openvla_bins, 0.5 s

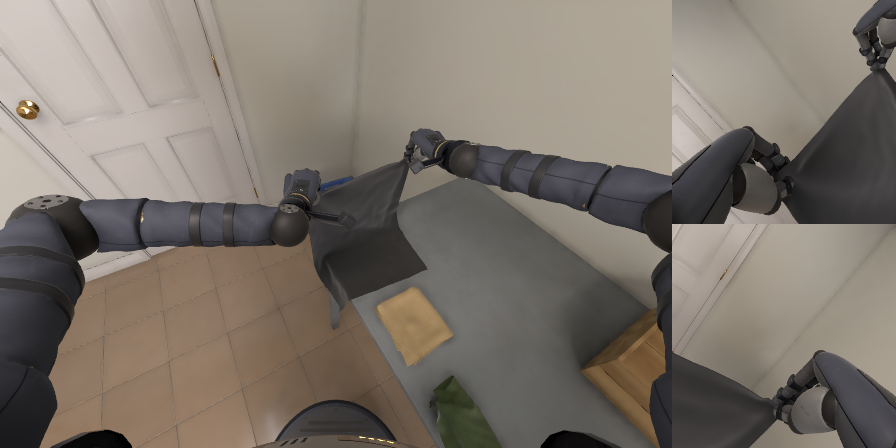R 206 -189 745, -14 19 97, -25 -96 16, 0, tips 13 41 125, 20 50 125, 4 50 126, -13 47 122, -28 49 109. L -54 -73 659, 4 13 99, -5 99 -13, 0, tips 16 -44 122, 22 -56 125, 4 -55 124, -13 -51 122, -28 -53 109. Base. Head 0 50. Camera 713, 0 -64 -77

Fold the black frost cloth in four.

138 127 97 126 128 128 1 128 128 128 128 128 128 128 128 128 128 128 128 128 128 128 139 129 97 125 132 133 0 128 128 128 128 128 128 128 128 128 128 128 128 128 128 128 128 128 128 128 128
